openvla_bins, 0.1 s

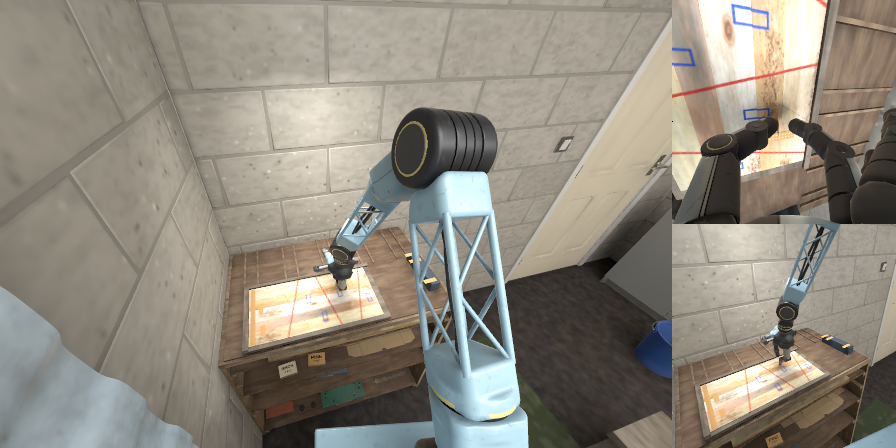R 7 218 1021, -8 55 83, -23 -82 53, 13, tips 0 -20 176, 30 125 157, 0 16 179, -30 124 157. Base. Camera 885, 0 -79 -61

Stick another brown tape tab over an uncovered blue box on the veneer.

129 130 128 118 130 125 23 128 128 128 128 128 128 128 128 128 128 128 128 128 128 128
